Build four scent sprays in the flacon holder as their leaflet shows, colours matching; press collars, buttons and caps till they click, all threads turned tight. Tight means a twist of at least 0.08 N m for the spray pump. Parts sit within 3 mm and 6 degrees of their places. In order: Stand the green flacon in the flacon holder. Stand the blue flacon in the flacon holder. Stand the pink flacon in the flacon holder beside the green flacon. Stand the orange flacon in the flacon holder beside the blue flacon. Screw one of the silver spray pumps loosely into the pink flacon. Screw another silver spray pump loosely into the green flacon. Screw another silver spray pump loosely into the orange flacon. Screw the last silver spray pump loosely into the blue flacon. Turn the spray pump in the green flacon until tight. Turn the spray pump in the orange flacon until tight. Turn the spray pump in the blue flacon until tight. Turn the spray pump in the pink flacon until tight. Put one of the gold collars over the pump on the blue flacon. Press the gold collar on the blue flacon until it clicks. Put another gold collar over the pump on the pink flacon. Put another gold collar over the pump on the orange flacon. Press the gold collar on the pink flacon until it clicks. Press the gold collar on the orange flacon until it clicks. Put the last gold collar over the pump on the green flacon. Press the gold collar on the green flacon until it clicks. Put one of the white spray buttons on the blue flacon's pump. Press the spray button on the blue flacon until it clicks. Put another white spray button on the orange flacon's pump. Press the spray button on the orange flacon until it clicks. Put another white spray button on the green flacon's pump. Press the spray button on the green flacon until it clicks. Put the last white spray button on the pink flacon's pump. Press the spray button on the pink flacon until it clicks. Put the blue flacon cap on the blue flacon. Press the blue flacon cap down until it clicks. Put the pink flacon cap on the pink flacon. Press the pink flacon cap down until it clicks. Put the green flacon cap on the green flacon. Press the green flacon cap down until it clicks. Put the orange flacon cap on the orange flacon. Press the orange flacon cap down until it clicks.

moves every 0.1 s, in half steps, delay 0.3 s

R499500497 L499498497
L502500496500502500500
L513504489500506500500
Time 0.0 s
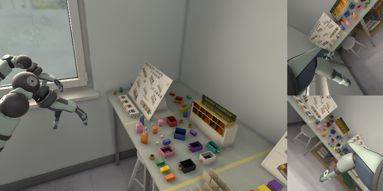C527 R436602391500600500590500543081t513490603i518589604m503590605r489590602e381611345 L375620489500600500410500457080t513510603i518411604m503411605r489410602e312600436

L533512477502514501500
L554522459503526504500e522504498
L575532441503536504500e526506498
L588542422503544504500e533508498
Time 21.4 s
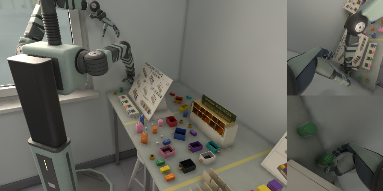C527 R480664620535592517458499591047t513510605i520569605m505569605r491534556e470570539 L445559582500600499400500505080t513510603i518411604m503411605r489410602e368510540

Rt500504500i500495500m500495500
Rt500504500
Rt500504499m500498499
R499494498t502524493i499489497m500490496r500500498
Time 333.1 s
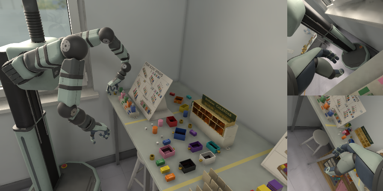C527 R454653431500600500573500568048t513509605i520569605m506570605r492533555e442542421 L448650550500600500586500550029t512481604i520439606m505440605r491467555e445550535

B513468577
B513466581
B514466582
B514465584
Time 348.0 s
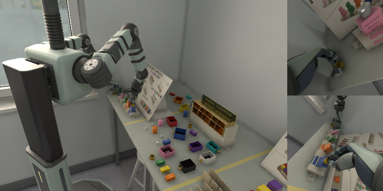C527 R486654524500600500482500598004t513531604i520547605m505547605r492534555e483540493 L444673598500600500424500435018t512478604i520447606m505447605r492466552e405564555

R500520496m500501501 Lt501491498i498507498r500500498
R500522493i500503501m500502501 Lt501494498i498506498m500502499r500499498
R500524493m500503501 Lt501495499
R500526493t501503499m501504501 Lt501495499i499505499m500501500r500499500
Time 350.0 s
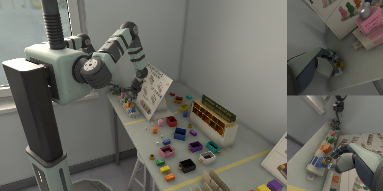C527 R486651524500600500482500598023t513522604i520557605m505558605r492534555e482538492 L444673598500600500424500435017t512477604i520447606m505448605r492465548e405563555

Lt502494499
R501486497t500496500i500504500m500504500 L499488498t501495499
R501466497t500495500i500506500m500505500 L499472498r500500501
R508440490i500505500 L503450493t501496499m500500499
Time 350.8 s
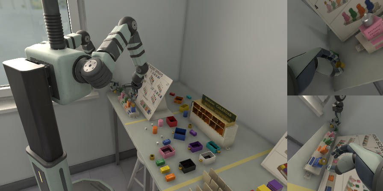C527 R487642523500600500482500598032t513517604i520562605m505561605r492534555e481532490 L445666598500600500424500435018t513478605i520447606m505447605r492465550e405558555

R577474438500560500500 L552456432498522501500t501488497i499507497m500504499r500499498
R584488434500562500500 L555464429498522501500t501489498i499507498m500503499
R587496435500560500500 L554468431500520500500t501491498r500500498
R589498438499558498500 L542478443500516500500t502490497r500499498
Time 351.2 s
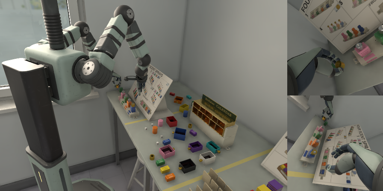C527 R501630512500600500515500599033t512517604i520562605m505562605r492534555e479519479 L454651586500600500416500445017t512477604i520447606m505448605r492466551e409543547

R590498444499560498500 L527496460500512500500t502492498
R594498454501560497500 L512506478500508500500t501494499i499506499m500501500
R596498462499560498500 L505506492t501495499
R599498469500560500500 Li499505498r500501501
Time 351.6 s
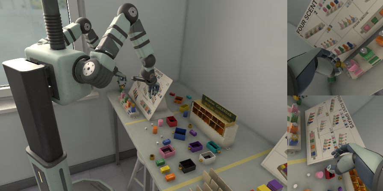C527 R517629500499600500551500586033t512517604i520562605m505562605r492534555e482518475 L463647575500600500411500455017t512477604i520447606m505448605r492465549e412539541

R601498477500560500500 Lt501495499i499505498m500501500r500501502
R593498483501560497500
R575498489501562497500 Lt501496499i499504499m501500500r500500502
R561500495500566500500e494534536
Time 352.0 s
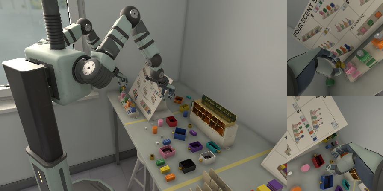C527 R541629492499600500586501551033t512517604i520562605m505562605r492534555e485521478 L465648573500600500409500458018t513478605i520447606m505447605r492465549e414540540

R554498497500568500500
R562506497501568497500 Lt501494499
R573518497501566497500
R574536494500554500500 Lt501493499i499505499m499501499
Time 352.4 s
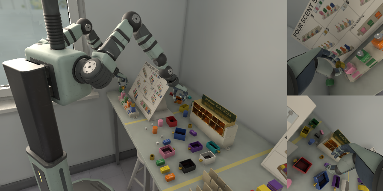C527 R556629490499600500600501506033t512517604i520562605m505562605r492534555e485528484 L465648573500600500409500457018t513478604i520447606m506447605r492465551e414540540

R562552494500534500500
R541564494500516500500 Lt501494499
R521568496 Lt501495499m500501500
R506568499
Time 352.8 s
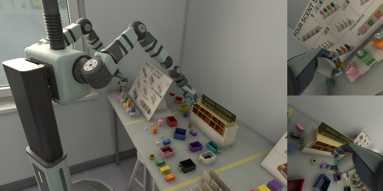C527 R571636490499600500595501469033t512517604i520562605m505562605r492534555e495540486 L465648573500600500410500457018t513477605i520446606m505447605r492465551e414540540

R500566500501500497500 Lt501496499
R497564499 Li499504499
R497566499 Lt501497499r500501501
R496562500 Lm501500500
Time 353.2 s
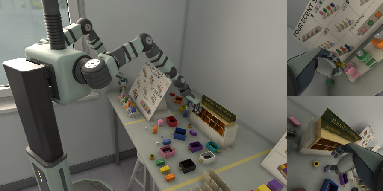C527 R575651489500600500594500466033t512517604i520562605m505562605r492534555e500553487 L465648573500600500410500457018t513478605i520447606m505447605r492465551e414540540

R496552498 Lt501496499
R496536498 Lt501494499i499505499m500501500
Lt501491498i499505498m500502499r500499499
Lr500499498
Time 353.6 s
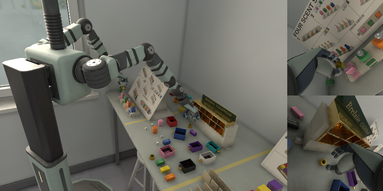C527 R575664489500600500594500466033t512517604i520562605m505562605r492534555e503564487 L465648573500600500410500457019t513478604i520447606m506447605r492466552e414540540

Lt501493498
R497498499 Lt501491498i499506498m500502499r500500498
Lt501488497i499508498m499504499r500499498
Lt501487497
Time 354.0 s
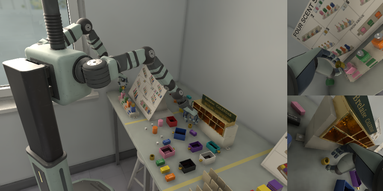C527 R575666489500600500594500466033t512517604i520562605m505562605r492534555e503566487 L465648573500600500410500457018t513477604i520447606m506447605r492465550e414540540

Lr500499498
Lt502488497
Lt502491498i499508498
Lt502493498i499507498m500502499
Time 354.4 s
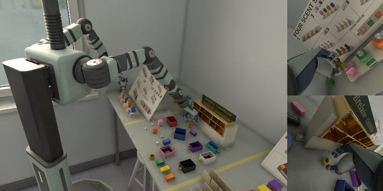C527 R575666489500600500594500466033t512517604i520562605m505562605r492534555e503566487 L465648573500600500410500457017t512477604i520446606m505448605r492464548e414540540

R496496500 L496498500t501494499i499506498
Lt501495499m501500499r500501501
Lt501495499i499505499m501500500r500501502
R496498500 Lt501493499
Lt501490498i499506499m500503500
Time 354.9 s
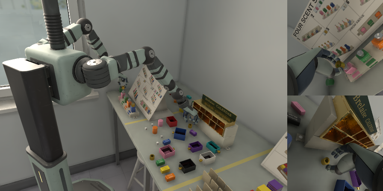C527 R575666489500600500594500466033t512517604i520562605m505562605r492534555e503565487 L464648573500600500410500457017t513478604i520447606m505448605r492464547e414540540

R497500499 L497500499t501492498i499506498m500503499
R500510500 L497510499t501494499i499506498m500502499
R501524502 L500522500t501495499i499505498m500501499
R500530500 L501528502t501495499r500500501
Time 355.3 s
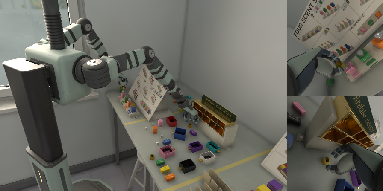C527 R574666490500600500594500466033t512517604i520562605m505562605r492534555e503566487 L464648573500600500410500457017t513477605i521446606m506447605r492465549e414540540

R499526498 L499528503t501495499i499504499
R497514499 L498526501r500501502
L496526498t501494499
L496516498i499505499
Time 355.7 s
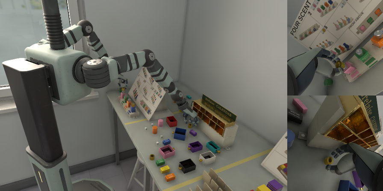C527 R575671490500600500594500466033t512517604i520562605m505562605r492534555e504570487 L465652573500600500409500457018t513478605i521447606m506447605r492465549e415543541

hold
hold
Lt501495499i499504499m499500500
Lt501496499
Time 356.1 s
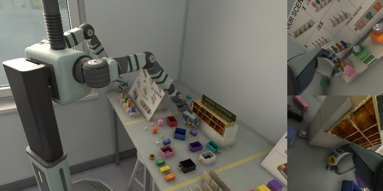C527 R575673490500600500594500466033t512517604i520562605m505562605r492534555e504572487 L465657574500600500410500457018t513478605i520447606m506447605r492466551e415547543

Lt501497499r500500501
hold
Lt501494499i499505499m501501500
Rt500501500i500498500m500498500 Lt501495499i499504499
Rt500505500i500495500m500495500 L497498499t500498500i500501500m500501500
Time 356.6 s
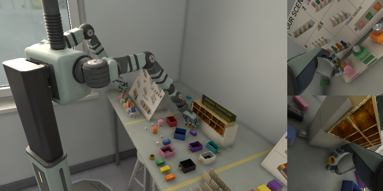C527 R575673490500600500594500466033t512517604i520562605m505562605r492534555e504572487 L465657574500600500410500457018t513478604i520447606m505447605r492466552e415547543

R497500499i500495500m500495500 Lt500501500i500499500m499500500
Ri500495500m500495500 L497498499m499499500
Rt500503500i500495500m500496500 L497496499t500501500i500499500m500498500
Rt500503500 L497486499t500501500i500499500m500498500
Rm500498499 L497476499t500503500i500497500m500496500
Rt501509498i499496499m500496498r500500499 L495476496t500504500i500496500m500496500
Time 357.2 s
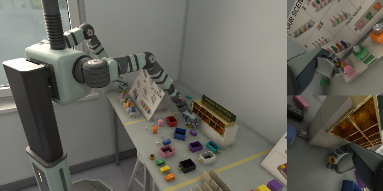C527 R575673490500600500594500466022t513522604i520556605m505556605r492534555e504572487 L465657574500600500410500457020t512479605i520445606m505447605r492466552e415547543

Rt501515495i498493497m500493497r500500497 L494482494t500502500i500495499m500496500r500500501
Rt501516495i498492497 L495490496t500499500i500497499r500500502
Rt501516495i499491497m499492497 Lt500499500r500500503
Rr500500498 L497498499
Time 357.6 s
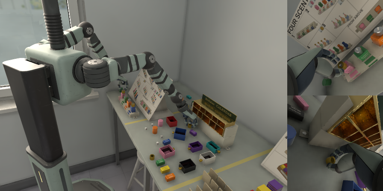C527 R575673490500600500594500466018t513523604i520554606m505554605r492534555e504572487 L464653573500600500410500457027t512482605i520442606m505442605r492466552e415543542

Rr500500498 Lm501500500
Rm500493498r500500498
Li500501500
Rr500500498 Lt500497500m500501500
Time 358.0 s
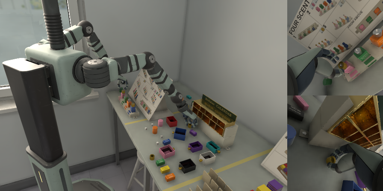C527 R575673490500600500594500466017t513524604i520554605m505553604r492534552e504572487 L464652573500600500410500457028t512482605i520440605m505441605r492466555e415543542

L497500499t500494500i500505500m500505500
hold
Rr500501499 L497502499t500495500i500505500m500505500
Lt500496500i500505500m500505500
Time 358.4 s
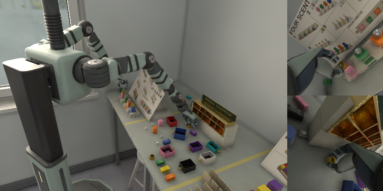C527 R575673490500600500594500466017t513524604i520554605m505553605r492534549e504572487 L464652573500600500410500457026t512480605i520441605m506441605r492466555e415543542

Lt500495500i500505500m500505500
Rr500501499 L497500499t500495500i500505500m500505500
Lt500498500i500501500m500501500
L497500499t501493498i499504499m500503499r500500499
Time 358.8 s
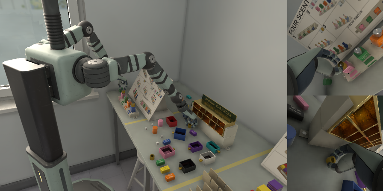C527 R575673490500600500594500466017t513524604i520554605m505553605r492535548e504572487 L464653573500600500410500457013t513474605i520447605m506448605r492466555e415543542

L497500499t500499500i500501500m499500500r500501500
L497502499t500494498i499503499m500503499
L497508499t501490496i499505498m500505498r500500498
L496512498t500501500i500499500m500499500r500500501
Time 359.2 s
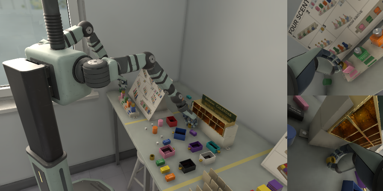C527 R575673490500600500594500466017t513524604i520554605m505553605r492536547e504572487 L464653573500600500410500457004t513468604i520451605m506452605r492466555e415544542

L496514498t500498500i500501500m500501500r500499500
L496514498t500499500m499500500r500499499
L496518498r500500498
L497522499r500500498
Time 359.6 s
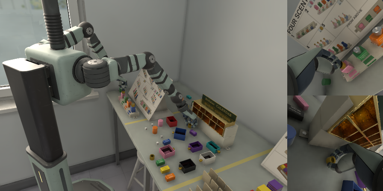C527 R575673490500600500594500466017t513524604i520554605m505553605r492536547e504572487 L464654573500600500410500457000t513464602i519455604m505454604r492466555e415545542

L497524499r500500498
L494526499m501500501
hold
hold
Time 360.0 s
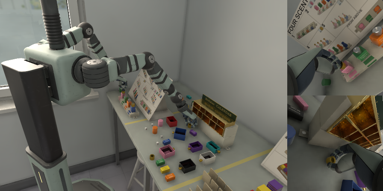C527 R575673490500600500594500466017t513524604i520554605m505553605r492536547e504572487 L464655573501600500410501457000t513464603i519455604m504455603r492466553e415546542

L496510498t500499500i500498500m500499500
L496498498t500505501i501494501m500495501r500500501
L496492498t499512502i501490502m500490502r500501503
L496486498t499514502i501490502m500489502r500501504
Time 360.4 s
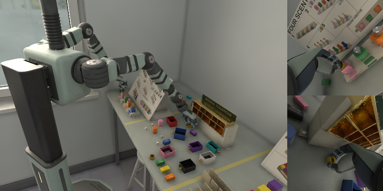C527 R575673490500600500594500466017t513524604i520554605m505553605r492536547e504573487 L464655573501600500410501457000t513464602i519455604m505455604r492466552e415546543

L495482496i500493501
L495482496m500497500
hold
L498496501
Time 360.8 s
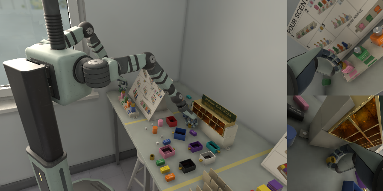C527 R575673490500600500594500466017t513524604i520554605m505553605r492536547e504572487 L464653573500600500410500457017t512475604i520445606m505445606r492467555e415543542

L498498501
hold
hold
L496484509
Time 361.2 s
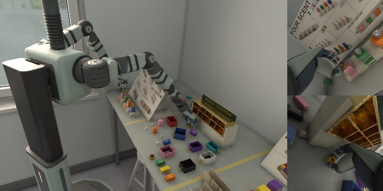C527 R575673490500600500594500466017t513524604i520554605m505553605r492536547e504572487 L464651573500600500409500457022t512478604i520443606m505443605r492467556e414542541

L496472524
L496476554
L495488579
L491494595
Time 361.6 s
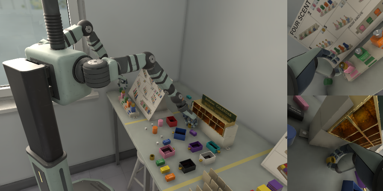C527 R575673490500600500594500466017t513524604i520554605m505553605r492536547e504572487 L464650574500600500409500457022t512478604i520443606m505443605r492467556e414542541

L492496594
L492496578
L494494555
L495496529
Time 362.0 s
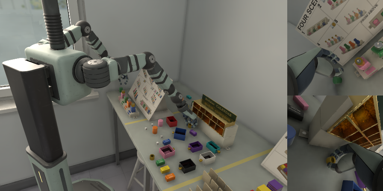C527 R575673490500600500594500466017t513524604i520554605m505553605r492536547e504572487 L463647588500600500410500457022t512478604i520443606m505443605r492467556e410545547

Rt500515495 L498498508
hold
R499498498
hold
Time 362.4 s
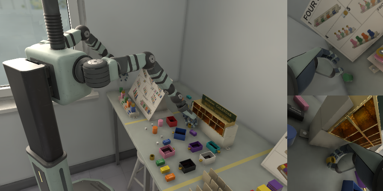C527 R575673490500600500594500466017t513524604i520554605m505553605r492536547e504572487 L462647602500600500409499457022t512478605i520443606m505443605r492467556e406551552

hold
hold
L499498498
hold
hold
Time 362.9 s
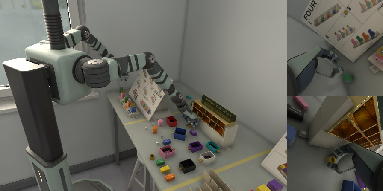C527 R575673490500600500594500466016t512524604i520554605m505553605r492536547e504572487 L463647602500600500410500457022t512478604i520443606m505443605r492467556e406551552

L498500497
hold
R497488499
R497474499
R497456499
R498440497e490456506
R499436498
R497446499
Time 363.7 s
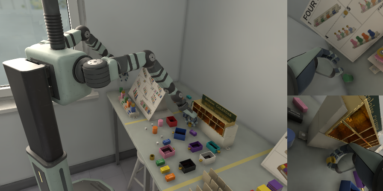C527 R575669490500600500594500466016t512524604i520554605m505553605r492536547e504568487 L463647601500600500410500457022t512478605i520443606m505443605r492467556e406551552

R497466499
hold
R499496498
hold
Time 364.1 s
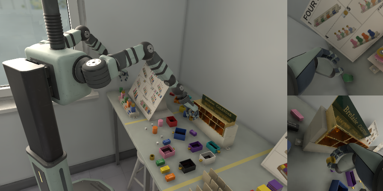C527 R575658490500600500594500466016t512524604i520554605m505553605r492536547e501559487 L463647601500600500410500457022t512478605i520443606m505443605r492467556e406551552

hold
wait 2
R498492501
R500478504503498498500
R502458511504498495500e505466485
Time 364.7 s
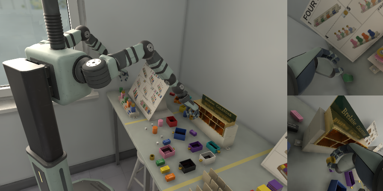C527 R575658490500600500594500466016t512524604i520554605m505553605r492536547e502559487 L463647601500600500410500457022t512478604i520443606m505443605r492467556e406551552

R502438515506496491500e509448476
R499418522508494490500t502515496i498491498m500492497e506434468
R494404528510492489500e500424462
R488394533510488489500e500420451
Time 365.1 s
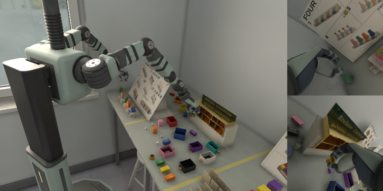C527 R576650492503600503595498468016t512524604i520554605m505553605r492536547e502551485 L463647601500600500410500457022t512478605i520443606m505443605r492467556e406551552

R483386537511484488500e500418439
R475382536511482488500t501513496i499493497m501494497e497422431
R473384533510482489500t500510497i499494498m501495498e495432430
R471392530511482491500t500509498i499495499m500496499e494444433
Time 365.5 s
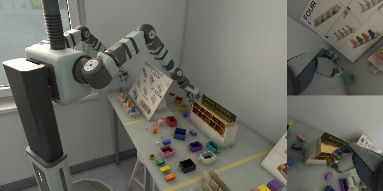C527 R574629500511599511597492476017t513524604i520553606m505553605r492536547e502533474 L463647601500600500410500457022t512478605i520443606m505443605r492467556e406551552

R473402524510484494500t501512496i499494498m500496498e494456438
R476422518507486496500t501516495i499492497m500494497e496468448
R481446512505490497500t501514496e498482466
R487468506503494498500t501516495i498491497m499493497e498492482
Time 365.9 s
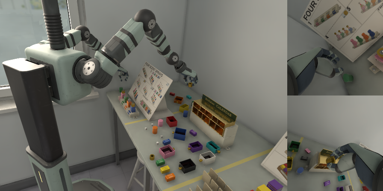C527 R569606507515597521598487488018t512523604i520554605m505553605r492536547e500520459 L463647601500600500409500457022t512478605i520443606m505443605r492467556e406551552

Re502500496
hold
hold
hold
